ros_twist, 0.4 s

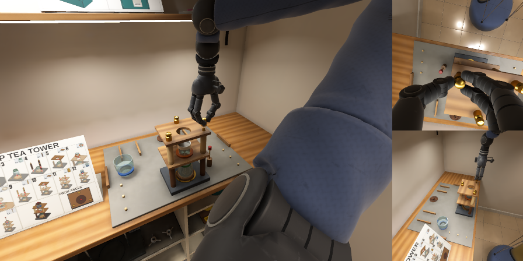R 357 -656 1145, 1 1 -100, 46 89 1, 10, tips 0 -17 176, 15 16 178, -15 16 178. Base. Head -62 32. Camera 93 -88 1483, 40 -75 -53, -88 -47 0

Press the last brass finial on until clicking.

twist: {linear: {x: 0.001, y: -0.001, z: -0.006}, angular: {x: 0.03, y: -0.01, z: 0.00}}
gripper: {position: 0.000}
thumb: {thumb_x: 0.000, thumb_y: 0.000, thumb_z: 0.000}
index: {index_x: 0.000, index_y: 0.000, index_z: 0.000}
middle: {middle_x: 0.000, middle_y: 0.000, middle_z: 0.000}
cmd_vel: {linear: {x: 0.000, y: 0.000}, angular: {z: 0.000}}
head: {pan: 0.00, tilt: 0.00}
